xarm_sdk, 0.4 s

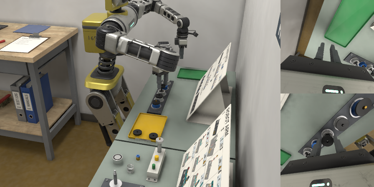R 275 -18 71, 0 0 -100, -55 -84 0, 39. L 340 331 102, 0 -1 -100, 20 -98 1, 20. Base. Camera 476 -1458 821, -19 85 -48, 98 21 -1
right.set_servo_cartesian([275.0, -17.7, 71.2, 180.0, 0.1, -33.4])
right.set_gripper_position(300)
left.set_servo_cartesian([339.8, 330.9, 101.5, 179.7, 0.0, 11.8])
left.set_gripper_position(155)
base.move(0.0, 0.0, 0.0)

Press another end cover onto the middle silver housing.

right.set_servo_cartesian([274.6, -18.2, 65.0, 180.0, 0.1, -33.3])
right.set_gripper_position(224)
left.set_servo_cartesian([339.6, 331.2, 101.6, 179.6, 0.0, 11.8])
base.move(0.1, 0.0, 0.0)
